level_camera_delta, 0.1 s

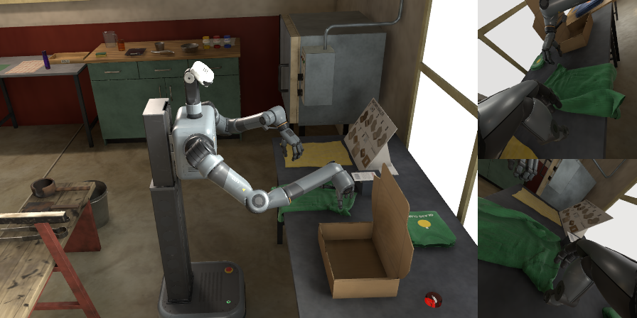R 413 1129 1628, 6 99 14, 37 -15 92, 57, tips 17 10 123, 27 83 125, 6 84 124, -16 84 121. L 213 1065 1938, 0 100 0, -71 0 70, 37, tips 17 -20 124, 26 -73 125, 6 -73 124, -15 -73 121. Base. Camera 1210, -2 48 87, 100 4 0

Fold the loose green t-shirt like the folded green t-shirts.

R501504501500502500495t500504500i500497500m500497500r500497500 L500500500500500500501t500500500i500499500m500500500r500500500 B500500500
